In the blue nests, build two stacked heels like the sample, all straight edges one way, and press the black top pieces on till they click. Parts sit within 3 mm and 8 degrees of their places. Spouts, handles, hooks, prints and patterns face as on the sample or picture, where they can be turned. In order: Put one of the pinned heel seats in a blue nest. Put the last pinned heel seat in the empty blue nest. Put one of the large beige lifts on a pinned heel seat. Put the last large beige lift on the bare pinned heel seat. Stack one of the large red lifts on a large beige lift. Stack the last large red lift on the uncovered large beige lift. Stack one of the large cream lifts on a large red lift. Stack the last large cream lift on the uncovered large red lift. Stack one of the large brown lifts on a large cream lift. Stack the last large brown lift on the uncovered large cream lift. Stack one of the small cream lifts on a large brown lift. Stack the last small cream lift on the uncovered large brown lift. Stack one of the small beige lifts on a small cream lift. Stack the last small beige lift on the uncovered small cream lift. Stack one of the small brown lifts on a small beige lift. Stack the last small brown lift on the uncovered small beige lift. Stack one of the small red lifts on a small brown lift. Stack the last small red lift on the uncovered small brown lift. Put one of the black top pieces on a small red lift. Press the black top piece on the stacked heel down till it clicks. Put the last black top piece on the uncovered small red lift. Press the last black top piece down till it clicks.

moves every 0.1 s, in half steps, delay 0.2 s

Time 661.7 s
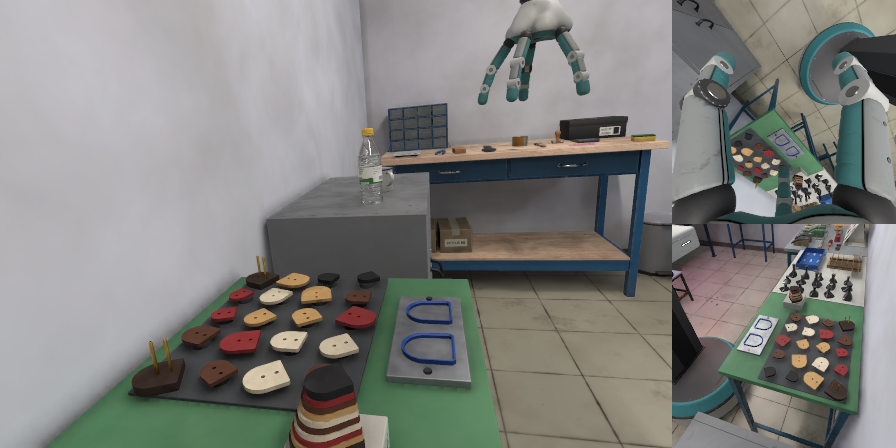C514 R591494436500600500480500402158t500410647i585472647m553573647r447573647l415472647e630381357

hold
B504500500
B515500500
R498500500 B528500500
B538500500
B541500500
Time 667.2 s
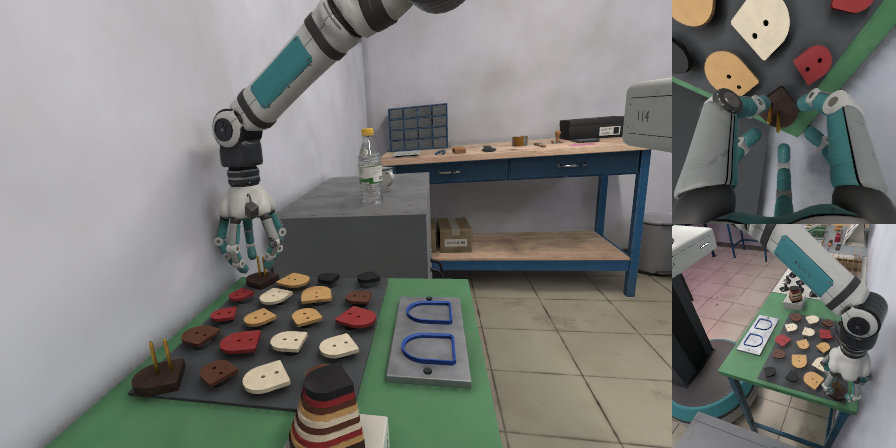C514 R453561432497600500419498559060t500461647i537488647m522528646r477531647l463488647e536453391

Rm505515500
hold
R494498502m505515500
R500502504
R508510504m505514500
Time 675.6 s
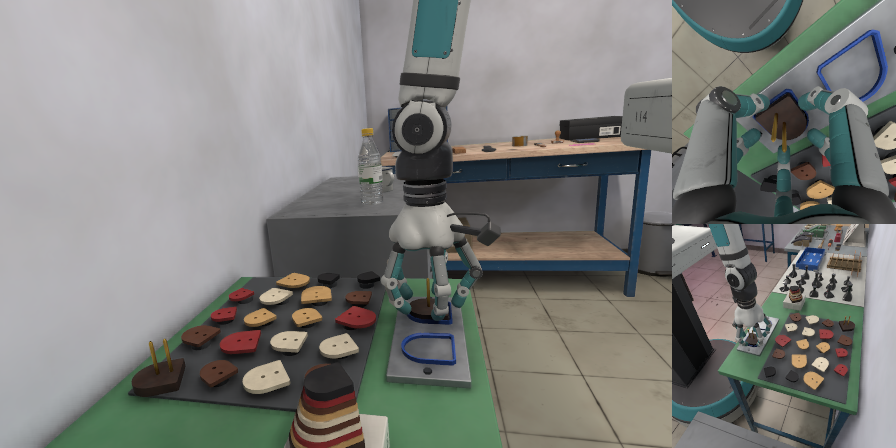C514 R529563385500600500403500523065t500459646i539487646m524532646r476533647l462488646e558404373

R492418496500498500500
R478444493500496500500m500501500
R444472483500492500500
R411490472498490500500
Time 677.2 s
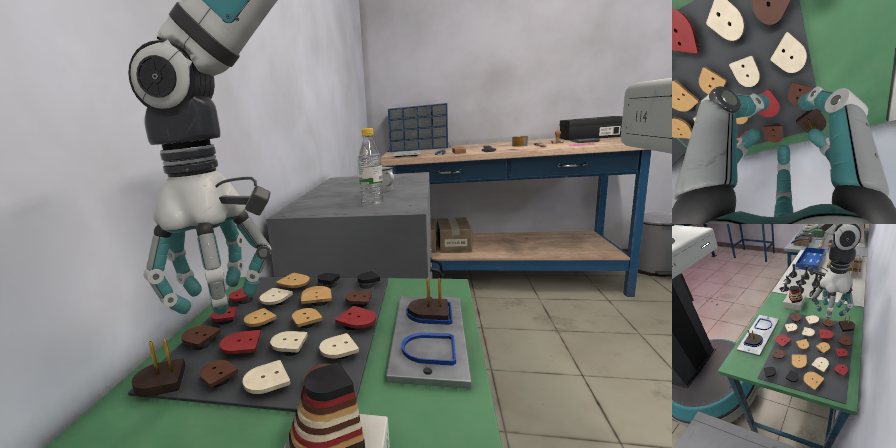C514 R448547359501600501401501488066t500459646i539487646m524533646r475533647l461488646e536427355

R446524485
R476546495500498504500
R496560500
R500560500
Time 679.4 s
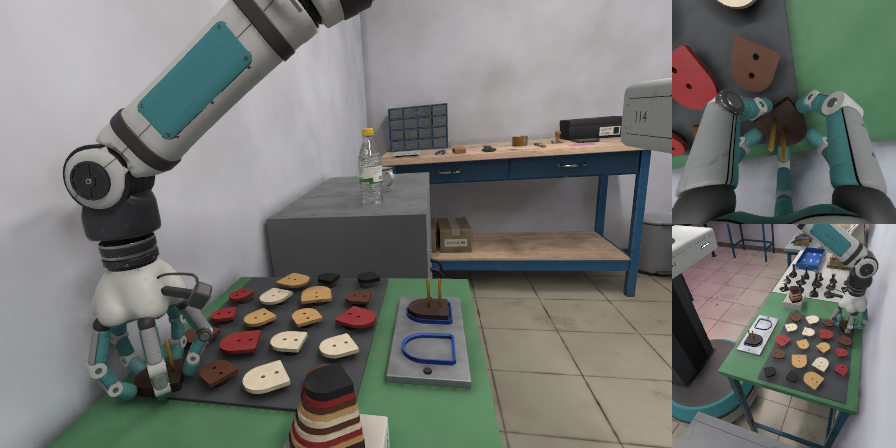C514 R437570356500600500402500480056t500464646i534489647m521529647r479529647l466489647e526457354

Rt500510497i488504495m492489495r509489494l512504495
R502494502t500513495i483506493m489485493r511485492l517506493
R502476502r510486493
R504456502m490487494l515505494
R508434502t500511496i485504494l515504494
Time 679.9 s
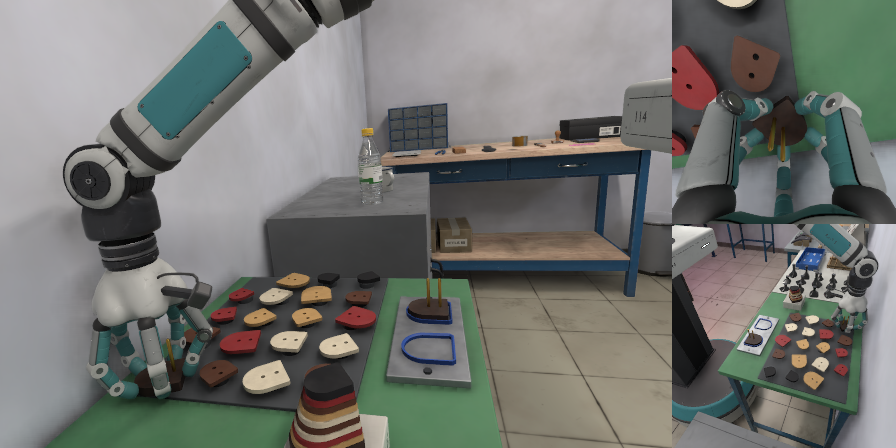C514 R437569356500600500402500480052t500466646i532490646m520527646r480527646l467490646e526455354

R518426502500502500500
R550446505500508500500
R584478506500512498500
R608496509498514498500
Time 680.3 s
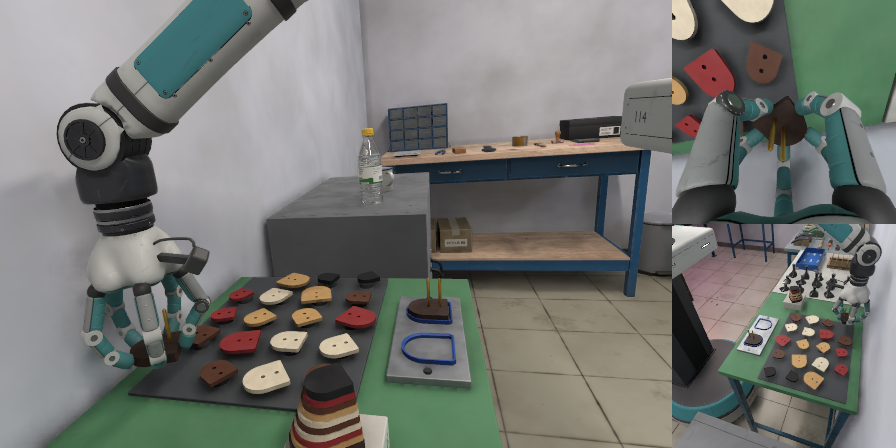C514 R442556356499600501402500482052t500466646i532490646m520527646r480527646l467490646e530440354

R618498509498516500500
R626498511500518500500
R632498509500520498500
R636498509500520498500
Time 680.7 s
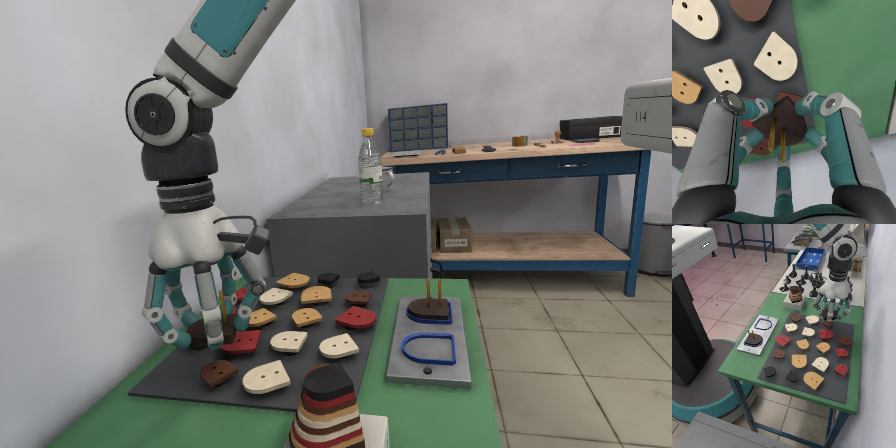C514 R466556358499600500400499494052t500466646i532490646m520527646r480527646l467489646e539421355

R638500511500520498500
R638500511500518498500
R636500511500518498500
R630512509500518498500
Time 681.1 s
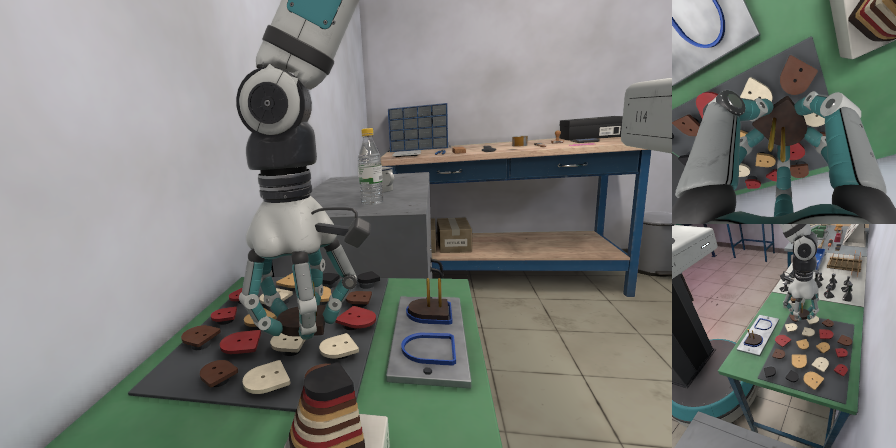C514 R495556359499600500400499508052t500466646i532490646m520527646r480527646l467489646e550407356

R624530509500518498500t500512496m489487494r511487494
R596534508500514498500
R558526505500508498500
R526514503500504500500
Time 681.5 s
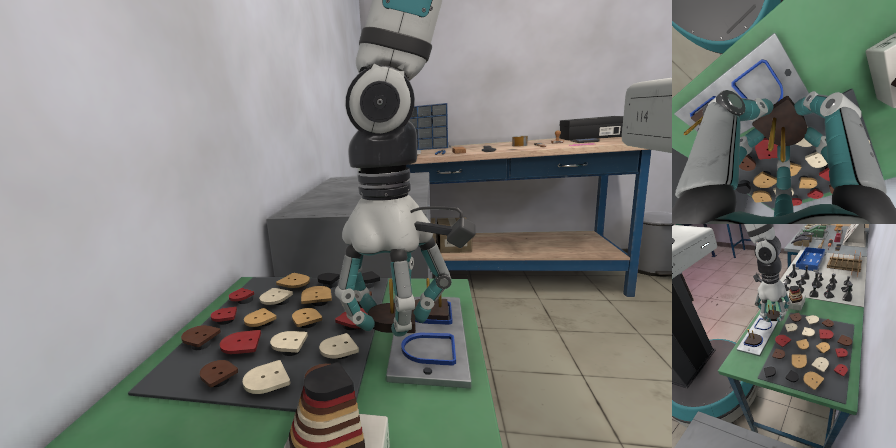C514 R518560361500600500402500520052t500465646i532490646m520527646r480527646l467489646e555403357

R510506502
hold
hold
hold
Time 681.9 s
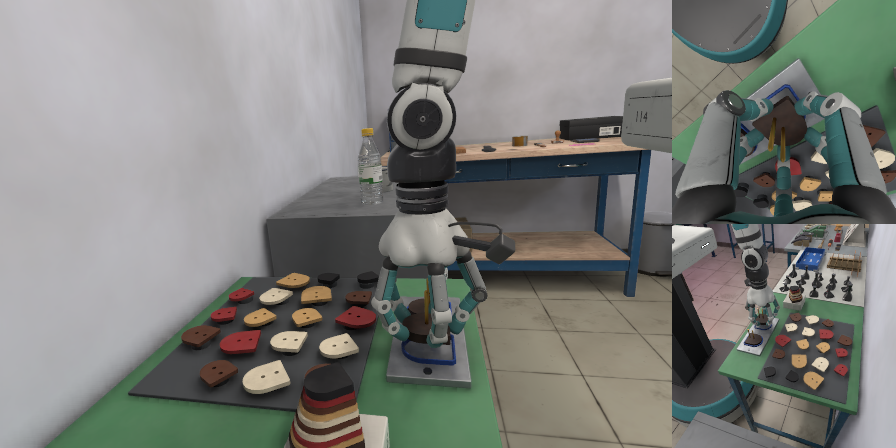C514 R523563361500600500403500523052t500466646i532490646m520527646r480527646l467489646e555403358

R502510500500502500500
R504520500t500512495l514503495
R502522502
R500514502
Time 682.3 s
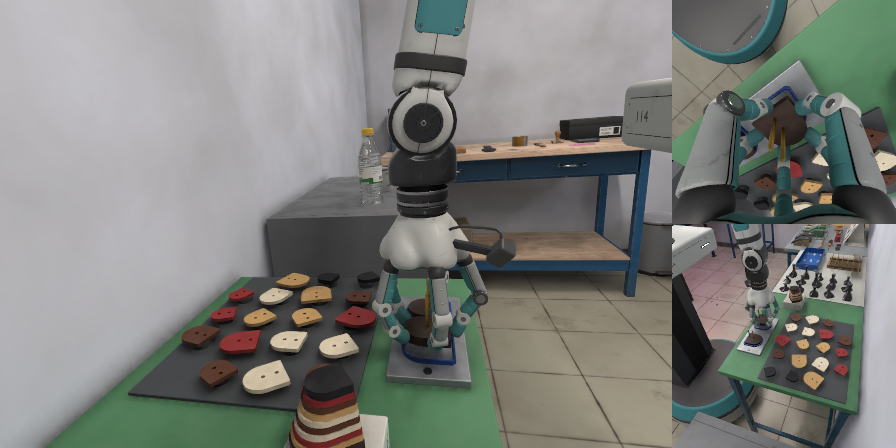C514 R523565361500600500403500523052t500466646i532490646m520527646r480527646l467489646e553405358

R502508502
R502504500t500509497i488503496m492490495r508491496l511502496
Rt500503499i496501499m497497499r503497499l504501499
Rt500499500i501500500m500501500r500501500l499500500
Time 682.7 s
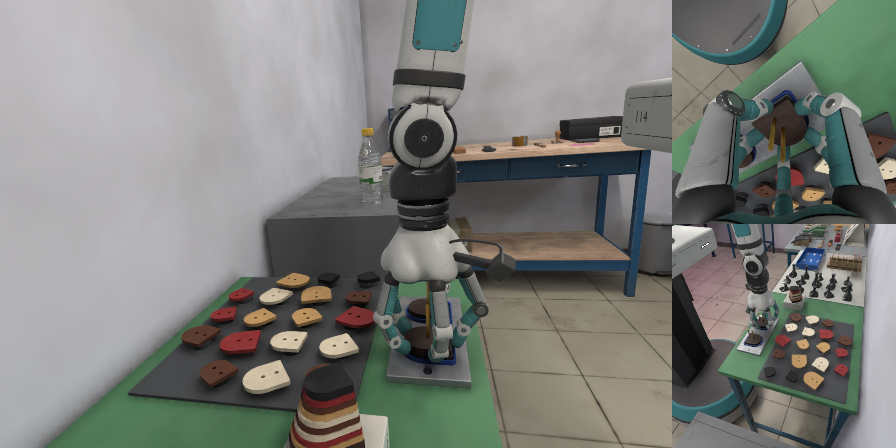C514 R523568361500600500403500523053t500465646i532490646m520528646r479527646l467489646e551407358

R502500502r500501500
Rt500499500i501500500m501500500
Rm501500500r500501500l499500500
Rt500497500i503499500m502502500r499502500l497499500
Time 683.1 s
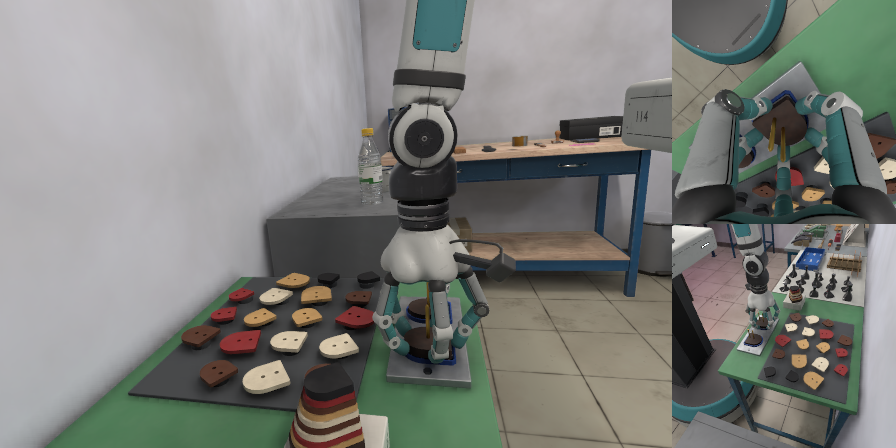C514 R523568361500600500403500523056t500464646i534489646m521529646r478529647l466489646e551407358

Rt500496500i504498500m502503500r498503500l497498500
Rt500498500i505498501l498499500
Ri503499500
Rt500499500r499501500l499500500
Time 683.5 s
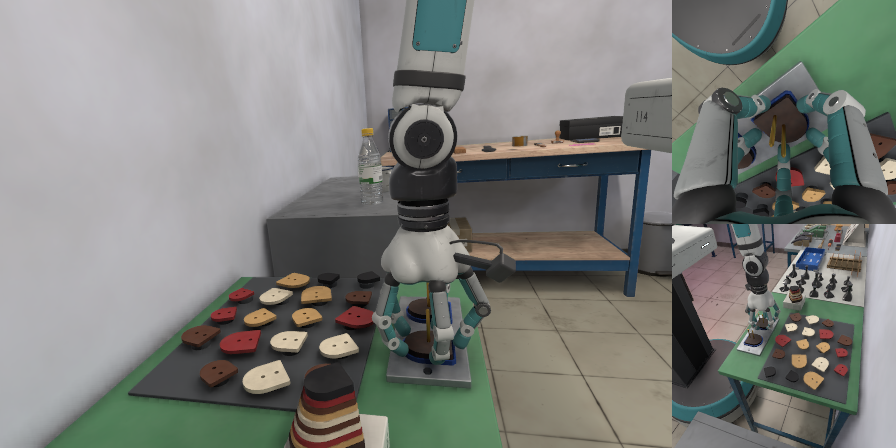C514 R523568361500600500403500523063t500460646i537488646m523531647r477532647l463488646e551407358

Rt500499500m500501500
hold
Ri500500501l499500500
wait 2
R502478502
R502454502
R502424500
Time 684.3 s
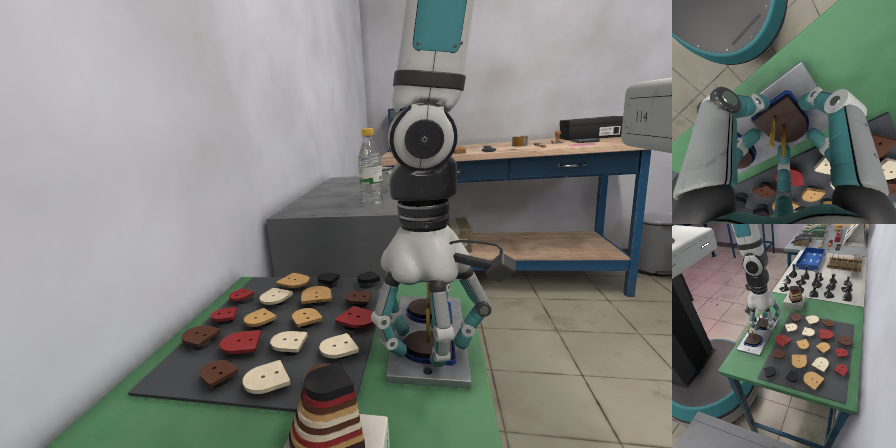C514 R523566361500600500403500523065t500459646i539488647m523533647r476533647l461488646e552406358

R502406502500502500500
R494412508500508500500
R486436520500518498500
R465466547500542498500
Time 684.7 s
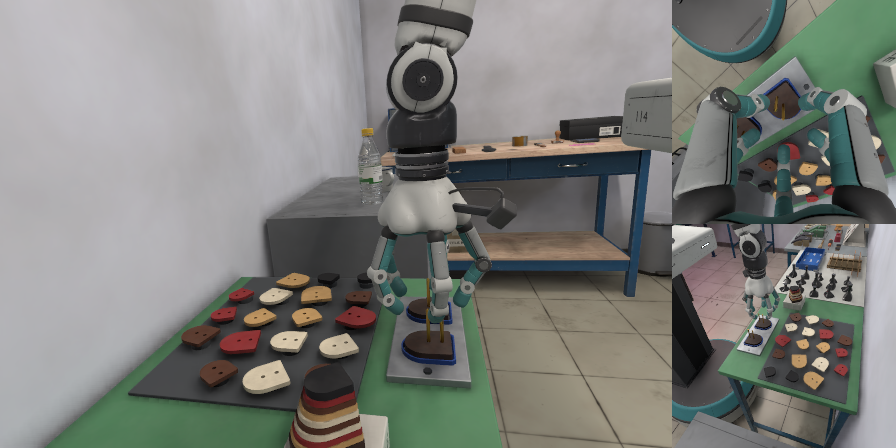C514 R522547362500600500404499527065t500459646i539488647m523533647r476533647l461488646e566394357

R446488573500564500500
R432500590500580500500
R426500596500586500500
R426498598500586500500
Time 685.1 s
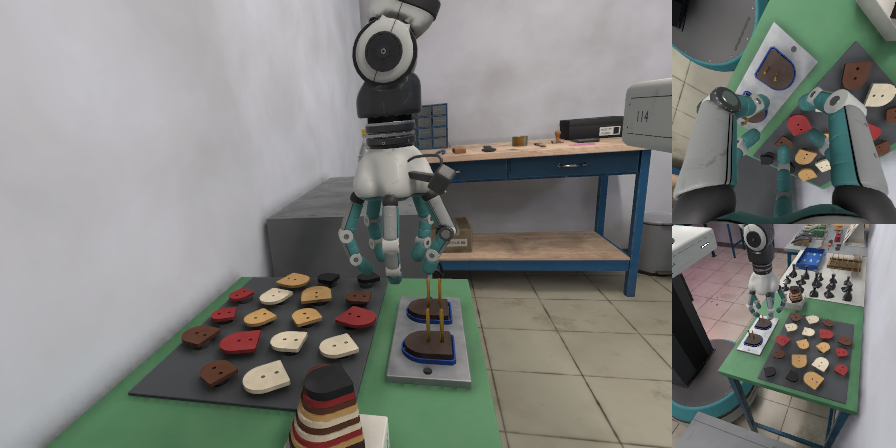C514 R512545375500600500423500564065t500459646i538488647m523533647r476533647l461488646e565396363

R428498598500586502500
R428502598502588502500
R426510596502588500500
R426532596500588500500
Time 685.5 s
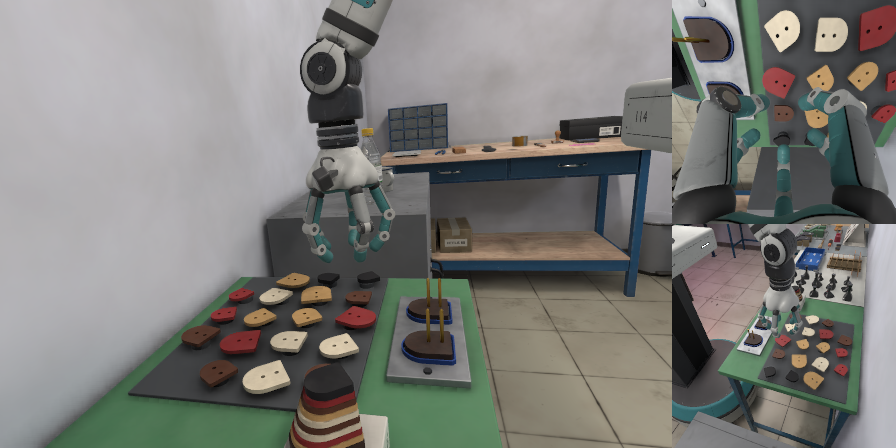C514 R494545399501600500485500599065t500459646i538488647m523533647r476533647l461488646e557404373

R426552596502586502500
R430564592502582502500
R436564582502576502500
R457548559502554502500
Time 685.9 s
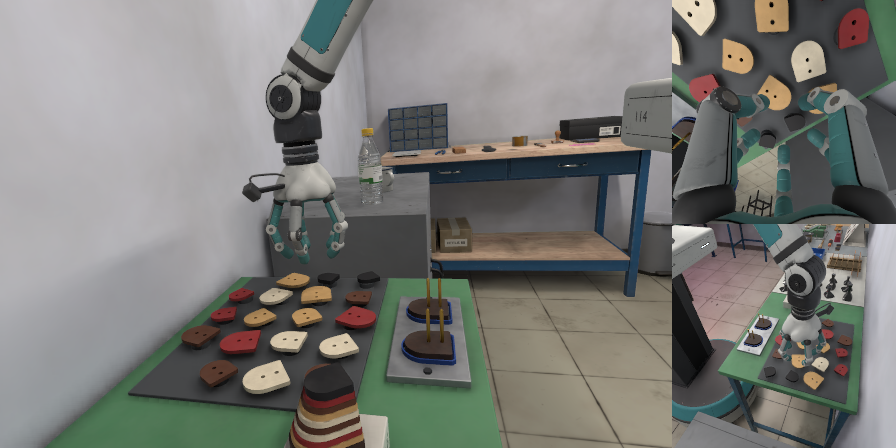C514 R480555417501600500539500592065t500459646i538488647m523533647r476533647l461488646e546422384

R477526533502530502500
R490510512502512502500
hold
hold
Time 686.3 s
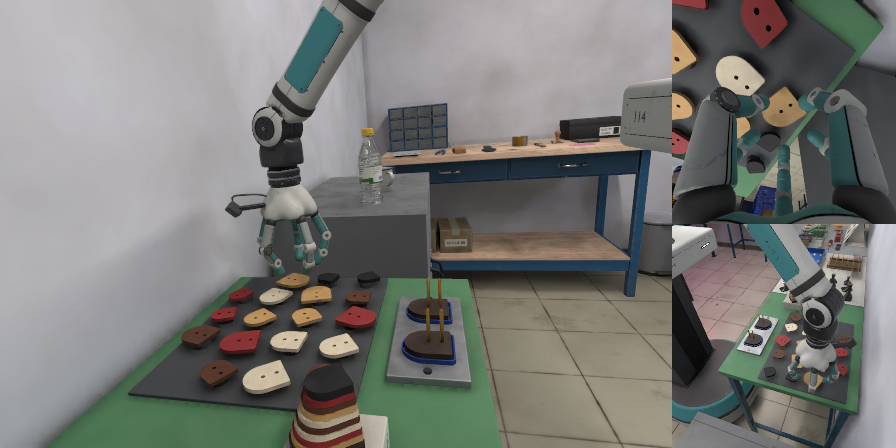C514 R474562426501600500563500577065t500459646i538488647m523533647r476533647l461488646e542433389

hold
hold
hold
R500514500
R500530500
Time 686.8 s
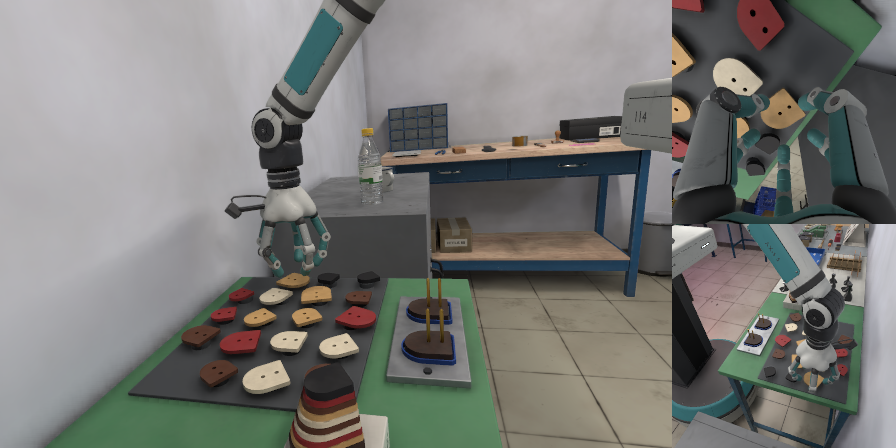C514 R474562425500600500563500578065t500459646i538488647m523533647r476533647l461488646e542433389

R502534498
R502524498t500501500i498501500m499498500r501498500l501500500
R502514500t500505500i494502500m497496500r503496500l505501500
Rt500508500l508502500
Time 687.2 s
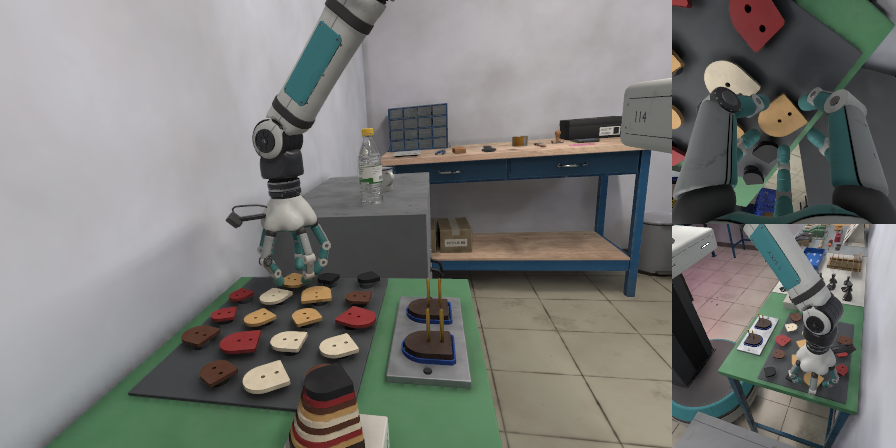C514 R474569425500600500563499578064t500460646i538488647m523532647r476532647l461488646e540437390

R502500500t500504500i494502500m497496500r503496500l504501500
Ri498500500m497496500r503496500l499500500
Rt500501500i497500499m499498500r501499500l502500500
Rt500505499i493502498m497495498r503496498l508502498
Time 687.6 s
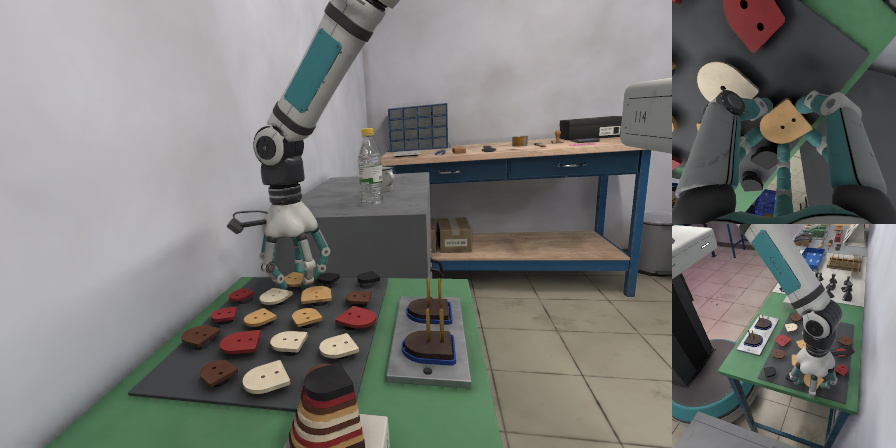C514 R474570425500600500563500578055t500465647i534490647m521529647r479528647l465489647e540438390

Rt500509497i488504496m494491496r506492496l514504496
Rt500510496i486505494m493489494r507491495l515505494
R500494500m493489495
R500476500m495490496r504491497l514503495
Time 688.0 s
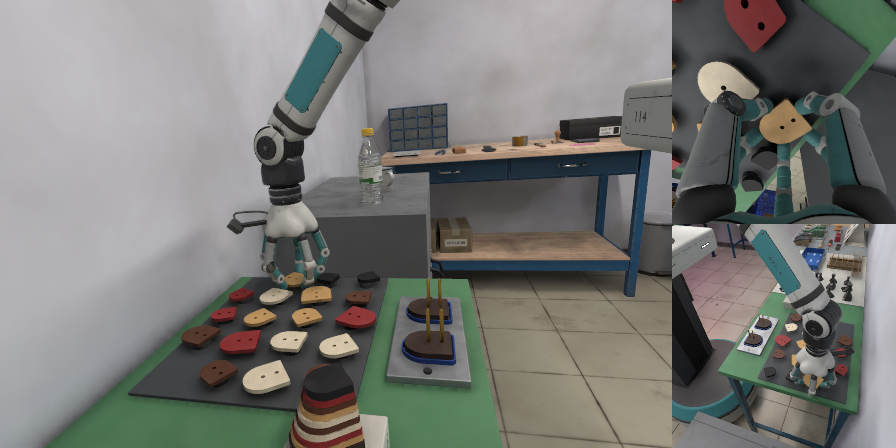C514 R474570425500600500563500578051t500466646i533490647m519528646r482526646l467490647e540438390

R502452500500498500500i486504495
R510420494500486500500r503491497
R522400487498468500500
R533404477498442500500
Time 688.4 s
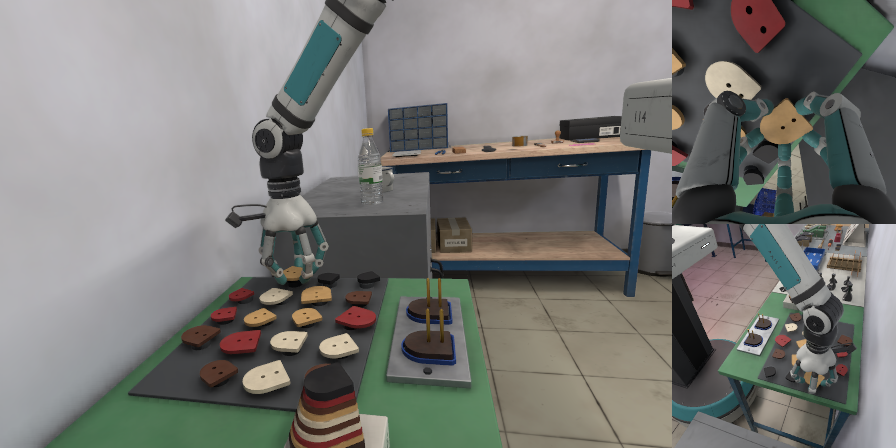C514 R474563425500600500562500579050t500466646i533490647m518528646r482526646l467490646e543431389

R545428469500422500500i486503495m497489497
R549460465500414500500
R549486465500412498500
R551498465500410498500
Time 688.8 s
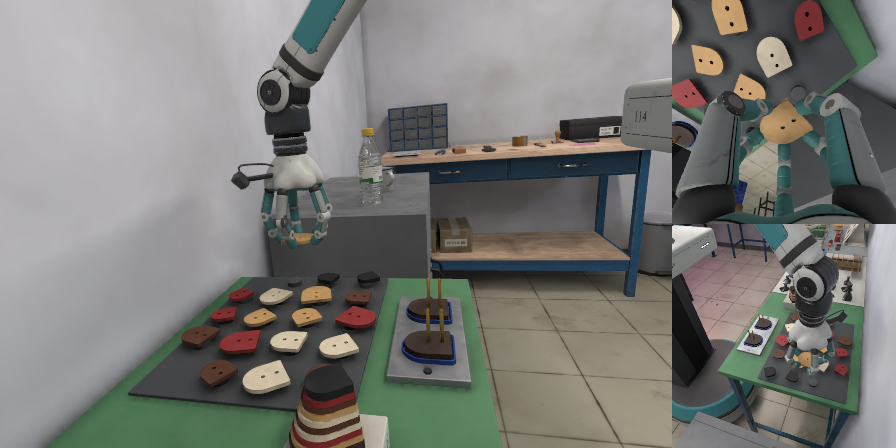C514 R481545420499600500520500598050t500466646i533490647m519528646r482526646l467490646e551415384

R551498465500410500500
R551498463500410500500m497489496r502491497l513502495
R551498463500410498500
R551498465500408498500
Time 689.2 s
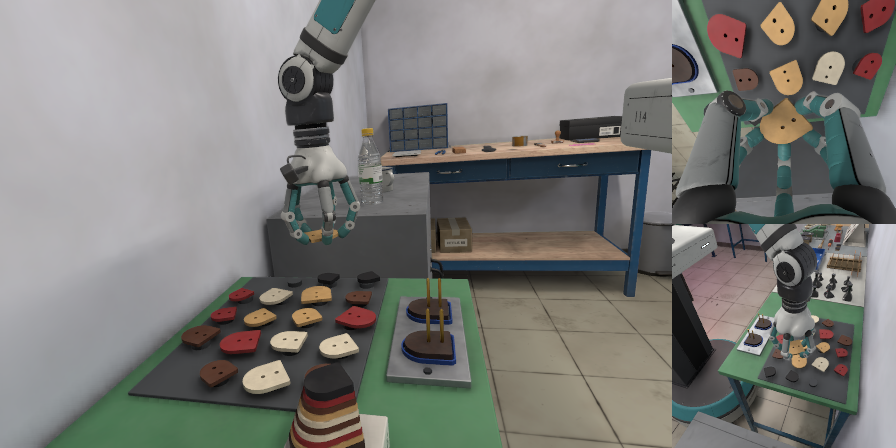C514 R492545412500600500455499590050t500466646i533490647m519528646r482526646l467490646e556408380

R549498465498410500500
R551500465498410500500
R551500465500410498500
R551498465500410498500
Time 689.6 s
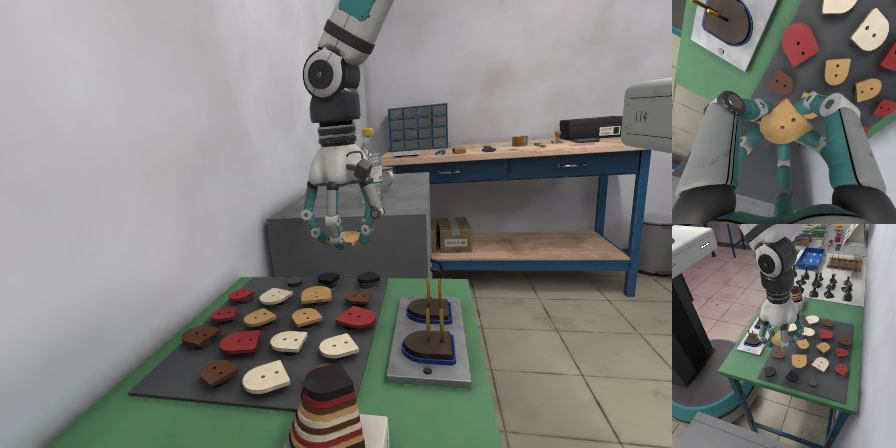C514 R503545403500600500406500535050t500466646i533490647m519528646r482525646l467489646e561402376

R551498465500410500500
R551498465500410500500
R551498465500410500500
R549502465498410500500
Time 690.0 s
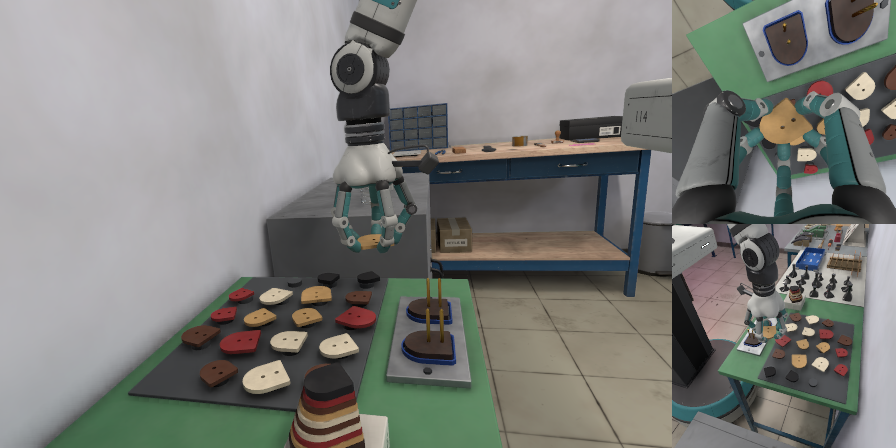C514 R513545396500600500403500477050t500466646i533490647m519528646r482525646l467489646e566397372

R549508465498410498500t500510496i486504494m498489496r501491497l514502495
R549528467500414498500
R545544469500420500500
R534542479500444500500
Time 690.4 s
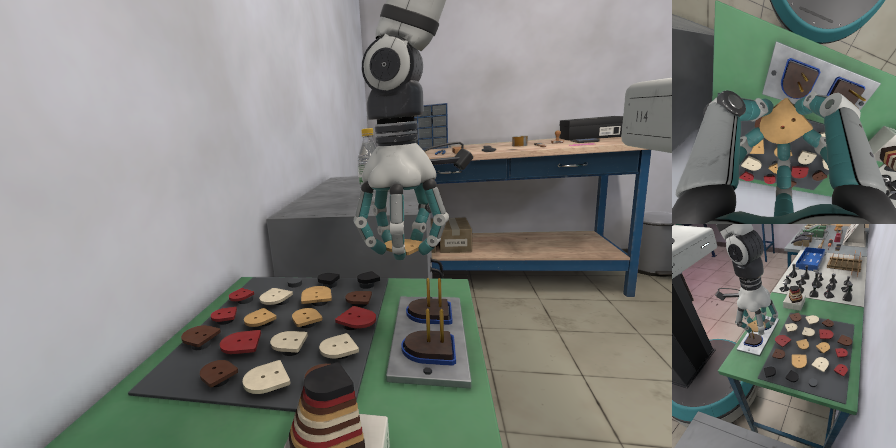C514 R524548388500600500444500417050t500466646i532490646m519528646r481525646l467489646e568395370

R520528490500468500500
R508512496500486500500
hold
R502498500
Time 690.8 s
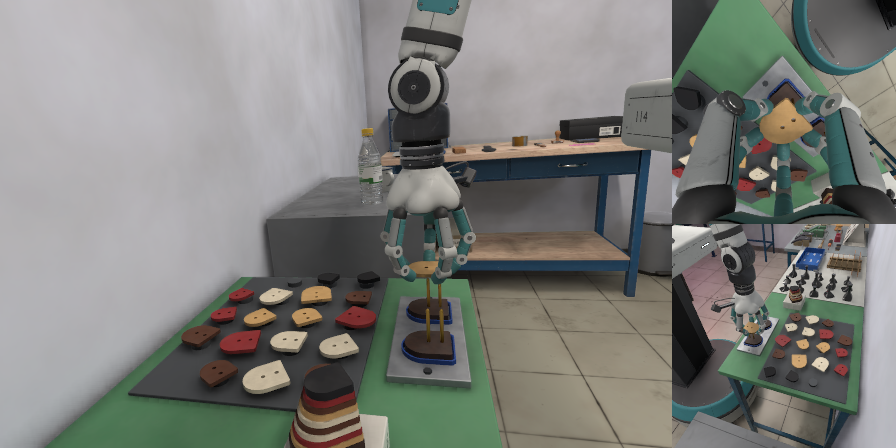C514 R529554385501600500470500405050t500466646i532490646m519528646r481525646l467489646e565398370

Rt500509497i486504495m499489497r502492497
hold
R500502500500498502500
R500508498
R502510498500498500500
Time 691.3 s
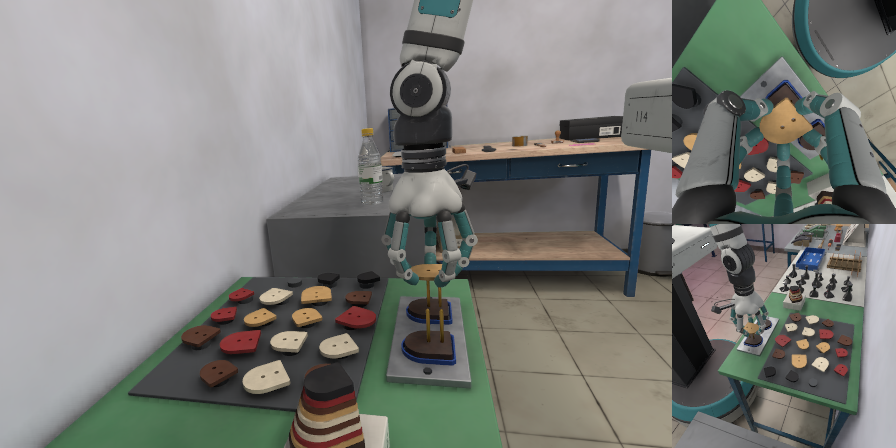C514 R529555384500600500471500404050t500466646i533489647m520527646r481525645l467489646e565398370

R502508500
R502508500
R502512500
R502518500
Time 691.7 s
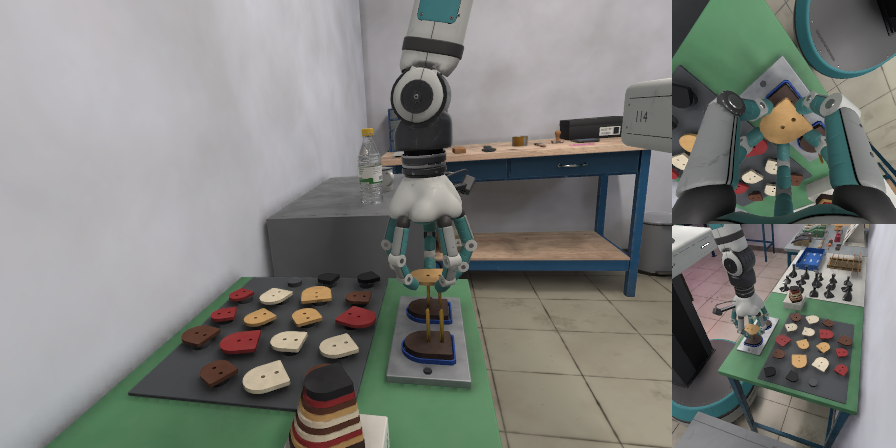C514 R529557384500600500471500404050t500466646i533489647m520527646r481525645l467489646e563399371

R502520502t500510497r501493498
R502524502
R502524500
R502524500
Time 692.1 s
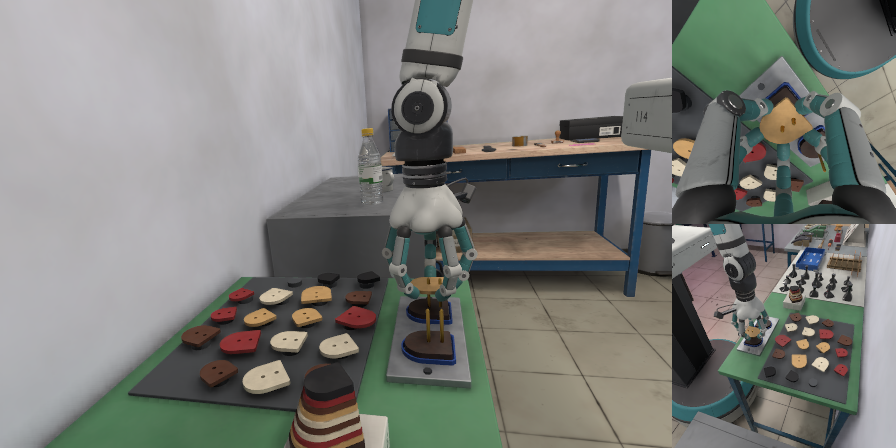C514 R529561384500600500471500404050t500466646i533489647m520527646r481525646l467489646e559402372

R502520500t500508497i489503496m498492497r501495498l511501496
R502516500t500503499i496501499m500497499r501498499l504500499
R500510502t500499500i501500500m501500500r500501500l499500500
hold
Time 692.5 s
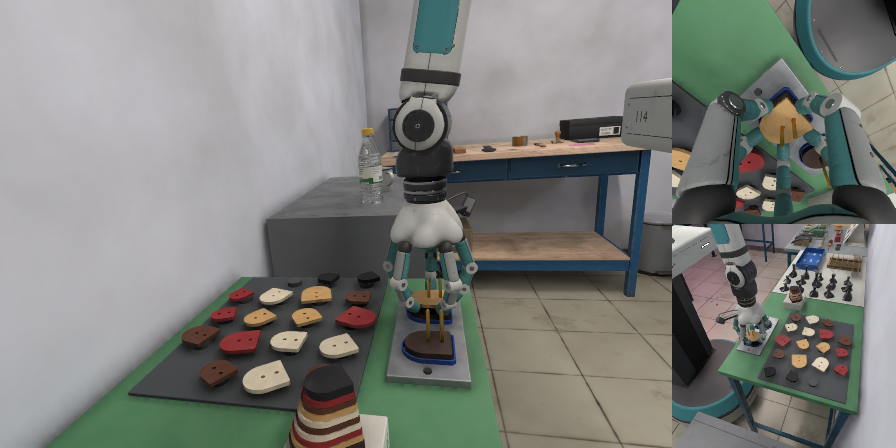C514 R529566384500600500471500404051t500465647i533489647m520528646r481525646l467489646e556406374

R502500500t500499500m500501500r499501500l499500500
Rt500499500i500500499m501501500l499499500
Rt500497500i502499500m502502500r498502500l497499500
Rt500497500i504499500m503503500r498502500l497498500
